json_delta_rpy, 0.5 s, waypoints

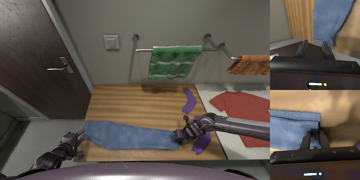R 315 -266 797, 0 22 -98, 0 -98 -22, 23. L 306 293 917, 70 -13 -71, -70 12 -71, 40. Base. Head 0 52. Camera 126 -2 1556, 62 0 -79, 0 -100 0

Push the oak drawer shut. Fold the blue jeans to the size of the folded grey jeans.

{"right": {"position": {"x": -0.1, "y": 8.4, "z": -1.2}, "rotation": {"roll": 0.8, "pitch": 0.0, "yaw": 0.1}, "grip": 0.12}, "left": {"position": {"x": 0.0, "y": -0.6, "z": -0.3}, "rotation": {"roll": 0.2, "pitch": 0.4, "yaw": 0.4}}, "base": {"forward": 0.6, "left": 0.3, "turn_left": 0.0}, "head": {"pan": 0.0, "tilt": -0.1}}
